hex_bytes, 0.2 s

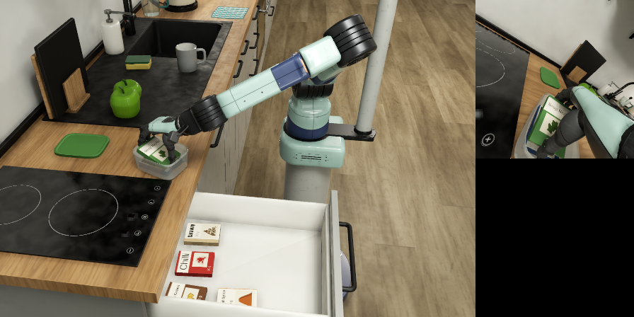R -232 742 1014, -28 95 11, -83 -29 48, 96, tips 15 -12 123, 21 99 125, 4 99 125, -13 99 121, -28 93 108. Camera 975, 0 60 80, 100 1 0

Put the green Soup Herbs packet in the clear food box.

80080080080080080004381873E7D98008597F37F686780080A8277FF800800800
